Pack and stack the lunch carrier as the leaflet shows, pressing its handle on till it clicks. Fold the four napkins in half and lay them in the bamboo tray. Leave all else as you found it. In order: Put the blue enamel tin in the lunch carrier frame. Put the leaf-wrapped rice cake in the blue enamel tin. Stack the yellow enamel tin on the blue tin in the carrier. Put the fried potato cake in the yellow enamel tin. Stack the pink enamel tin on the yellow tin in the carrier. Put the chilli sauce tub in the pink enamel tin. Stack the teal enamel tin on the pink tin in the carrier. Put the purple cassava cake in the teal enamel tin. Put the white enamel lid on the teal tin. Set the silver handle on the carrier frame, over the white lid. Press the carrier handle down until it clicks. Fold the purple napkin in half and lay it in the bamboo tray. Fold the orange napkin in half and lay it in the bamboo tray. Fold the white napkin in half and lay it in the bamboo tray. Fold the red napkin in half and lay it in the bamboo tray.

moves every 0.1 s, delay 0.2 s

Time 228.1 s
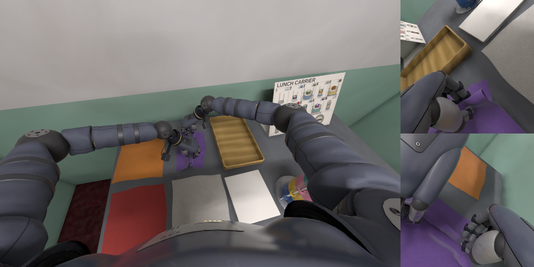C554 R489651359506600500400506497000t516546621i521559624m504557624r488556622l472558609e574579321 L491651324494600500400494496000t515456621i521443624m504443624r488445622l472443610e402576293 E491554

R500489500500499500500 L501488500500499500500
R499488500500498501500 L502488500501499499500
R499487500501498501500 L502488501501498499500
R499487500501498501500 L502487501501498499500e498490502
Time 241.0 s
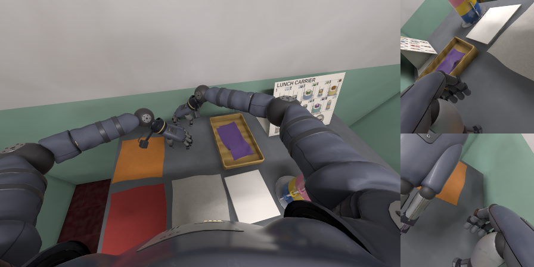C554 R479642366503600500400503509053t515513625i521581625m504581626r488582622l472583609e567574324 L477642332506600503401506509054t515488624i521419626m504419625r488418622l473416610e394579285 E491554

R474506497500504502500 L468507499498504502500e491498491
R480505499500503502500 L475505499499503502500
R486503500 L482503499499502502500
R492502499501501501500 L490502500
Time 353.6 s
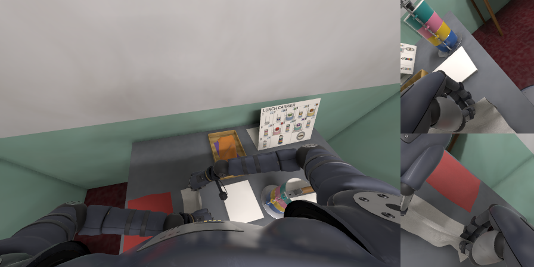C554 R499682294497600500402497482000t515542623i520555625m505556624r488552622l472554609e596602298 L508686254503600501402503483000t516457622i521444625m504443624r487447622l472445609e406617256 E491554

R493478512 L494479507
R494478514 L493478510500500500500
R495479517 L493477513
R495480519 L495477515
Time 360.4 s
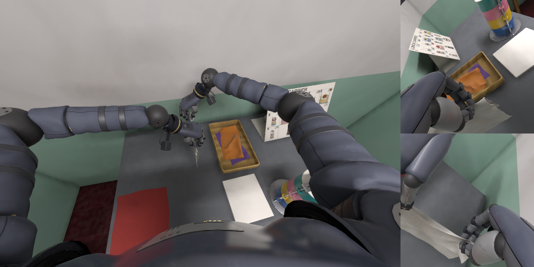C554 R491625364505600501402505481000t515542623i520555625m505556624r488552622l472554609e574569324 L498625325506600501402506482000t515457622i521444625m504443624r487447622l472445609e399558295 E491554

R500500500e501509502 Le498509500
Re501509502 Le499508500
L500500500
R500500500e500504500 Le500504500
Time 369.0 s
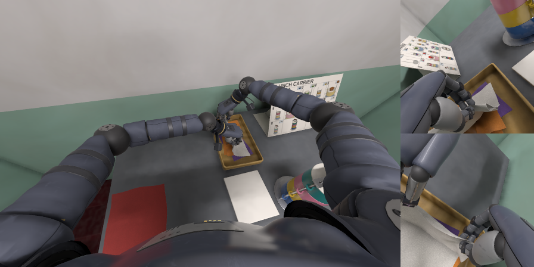C554 R539641374518598507403519485000t515542622i521555625m505556624r488552622l472554609e597572315 L544639335518598505403519485000t515457622i521444625m504443624r487447622l472445609e439584304 E491554

R511500502500499498500 L514500502500499498500
R511500502500499498500 L514500503501498498500
R512500502500499498500 L514500502501498498500
R511500502500499499500 L513500502
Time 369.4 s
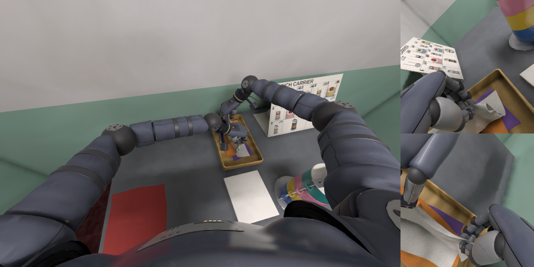C554 R545641375522597509404523483000t515542622i521555625m505556624r488552622l472554609e599571314 L552639337522597507404522482000t515457622i521444625m504443624r487447622l472445609e445585304 E491554

R510501502501498499500 L512501502500499499500
R509501501 L511501502
R510501501500499500500 L512501502500499499500
R510502502 L512501502
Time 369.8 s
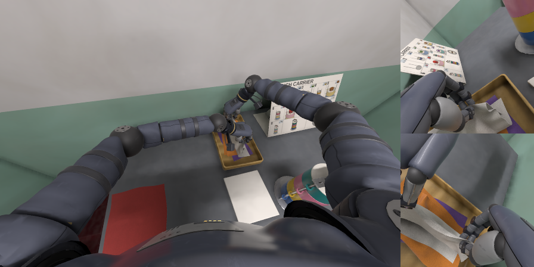C554 R549642376523597509405525481000t515542622i521555625m505556624r488552622l472554609e599571314 L556639338523597508405524481000t515457622i521444625m504443624r487447622l472445609e449585303 E491554

R510502502500499500500 L512501502501499500500
R510502501 L512501503501498500500
R510502501500499500500 L512501502
R510501501500499500500 L511501502500499500500
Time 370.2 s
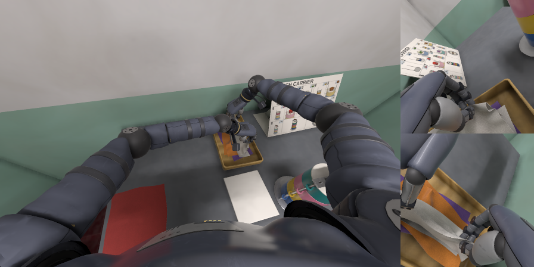C554 R553642377523597510405525480000t515542622i521555625m505556624r488552622l472554609e600572313 L562640339523597508405525479000t515457622i521444625m504443624r487447622l472445609e454586303 E491554

R508501502500499500500 L510501502500499500500
R505501502 L508501501
R502500501 L504500501
hold
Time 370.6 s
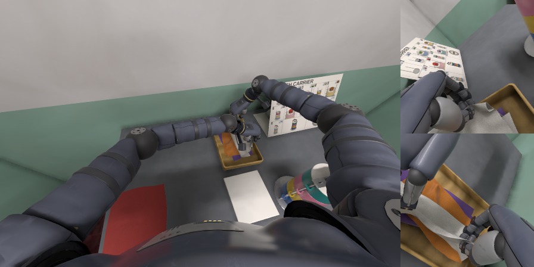C554 R558643378523597510405525479000t515542622i521555625m505556624r488552622l472554609e601572313 L567641340523597509406524478000t515457622i521444625m504443624r487447622l472445609e460586302 E491554

L500500500
hold
hold
R500500499500499500500 L501499499500499500500
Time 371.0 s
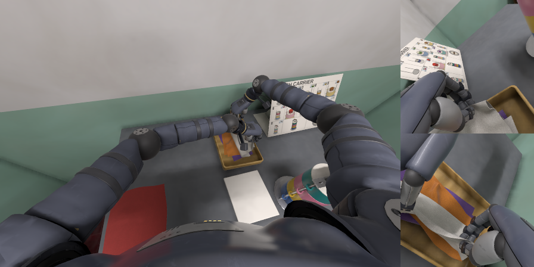C554 R558643378523597510406525478000t515542622i521555625m505556624r488552622l472554609e601572313 L568641340523597509406525478000t515457622i521444625m504443624r487447622l472445609e462586302 E491554

L503499499500498500500
R500501498500498500500 L505498499500498500500
R500501497500498500500 L505498498500498500500
R500502497500498500500 L501500498
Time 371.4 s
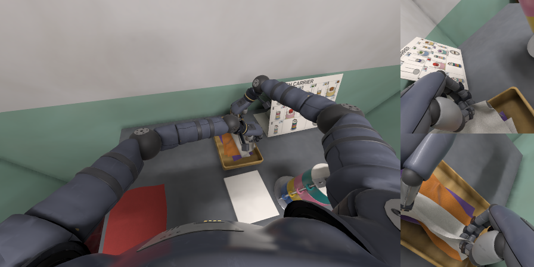C554 R558643378523597510406525477000t515542622i521555625m505556624r488552622l472554609e601572313 L569640340523597509406525476000t515457622i521444625m504443624r487447622l472445609e462586302 E491554

R500503497 L495503498500501500500e495508497
R499504498 L492505498500502500500e493510496
R498504499500502500500 L491505498500502500500
R496505499 L492505498500502500500
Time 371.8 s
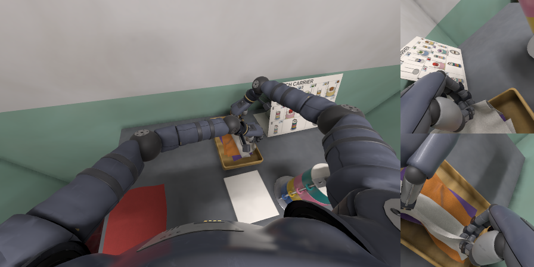C554 R558644376522597511406525475000t515542622i521555625m505556624r488552622l472554609e601572312 L568641339523597509406525476000t515457622i521444625m504443624r487447622l472445609e462587301 E491554

R496505499500502500500 L492506498500502500500
R496505499500503500500 L493507498500502500500
R495505499 L493507498500502500500
R495505500500502500500e497499503 L492506498500502500500
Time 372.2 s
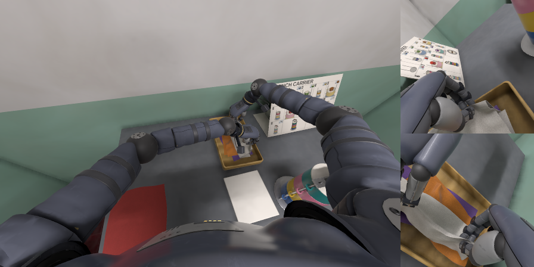C554 R557647376523597510405524479000t515542622i521555625m505556624r488552622l472554609e601574312 L565644338523597509405525479000t515457622i521444625m504443624r487447622l472445609e458590300 E491554

R495505500500502500500 L492507499
R495505499500502500500 L493508499500501500500
R495506498500502500500 L494508498499501500500
R496505499 L494507498500502500500
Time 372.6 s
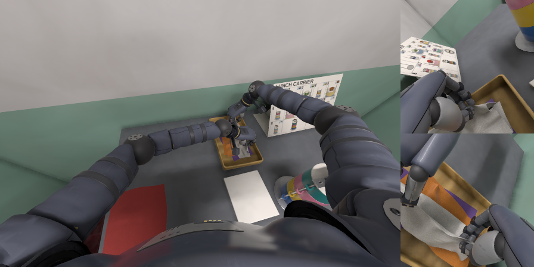C554 R555649376523597509405525481000t515542622i521555625m505556624r488552622l472554609e600574313 L562647338523597508405525481000t515457622i521444625m504443624r487447622l472445609e456591300 E491554

R495505499500501500500 L493507499
R495505499 L494507499500501500500
R495505499500501500500 L495508499
R496505500 L495508499
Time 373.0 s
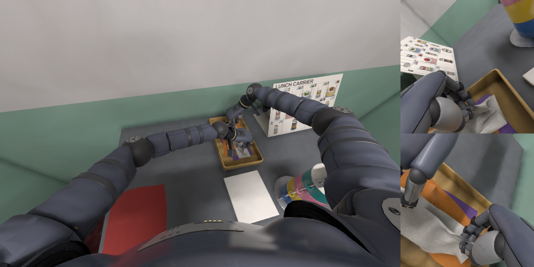C554 R553651375523597509405524483000t515542622i521555625m505556624r488552622l472554609e599575313 L559650337524597508405525483000t515457622i521444625m504443624r487447622l472445609e454593299 E491554

R497505499 L495508499
R497505499 L496507499
R497504499 L496506499500501500500
L497504499
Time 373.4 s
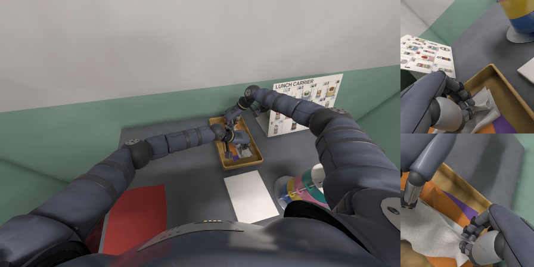C554 R551653375523597509404524484000t515542622i521555625m505556624r488552622l472554609e598576313 L557654337524597507405525483000t515457622i521444625m504443624r487447622l472445609e453595298 E491554

R499501500
hold
hold
R499499499 L500499500
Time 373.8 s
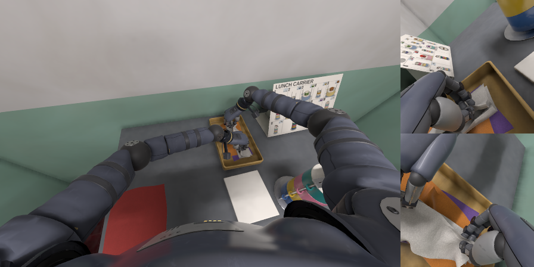C554 R550654375523597509404524484000t515542622i521555625m505556624r488552622l472554609e597577313 L556655336524597507404525484000t515457622i521444625m504443624r487447622l472445609e452596297 E491554

R497495499 L498494500500499500500
R494491499 L496488499
R492489499500499499500 L495485499500498500500
R492489498500498499500 L495485499
R492488498500498500500 L496485499500499500500e491491505
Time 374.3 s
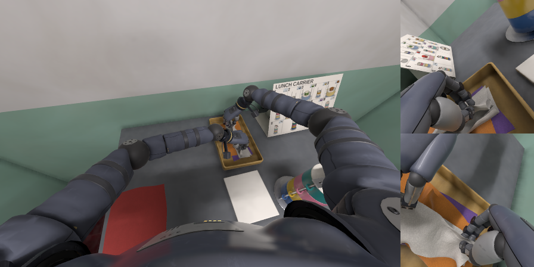C554 R549653375523597509404524484000t515542622i521555625m505556624r488552622l472554609e598576313 L555652336524597507405525483000t515457622i521444625m504443624r487447622l472445609e450595298 E491554

R495489499 L498485499500499500500e493491505
R503489500500499500500 L505486501500498500500e502493504
R511489502500498500500 L513488502e511494503
R515488503 L518488503499499500500
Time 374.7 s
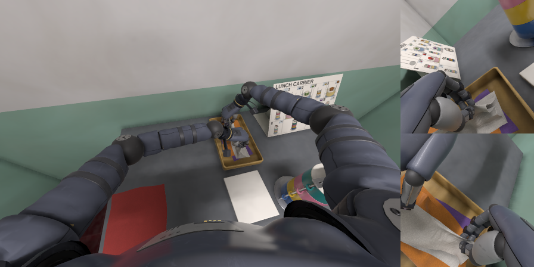C554 R546648374524597509405525481000t515542622i521555625m505556624r488552622l472554609e598574314 L554646336523597508405525481000t515457622i521444625m504443624r487447622l472445609e447592300 E491554

R516488503 L518488504
R515488502500499500500 L518487503500499500500
R514489502 L516488503501499500500
R509493501500499500500 L510492502501499500500
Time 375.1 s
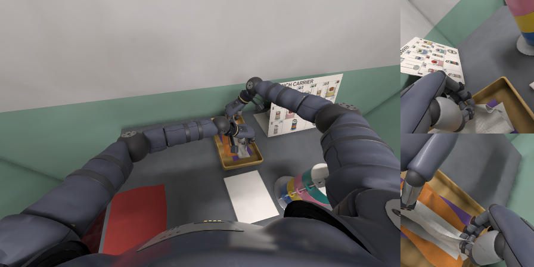C554 R552643375523597510405525480000t515542622i521555625m505556624r488552622l472554609e601572313 L560641337523597508405524479000t515457622i521444625m504443624r487447622l472445609e453589301 E491554

R504496501 L504495501
R501497501 L501497500
hold
R498506499 L498506499
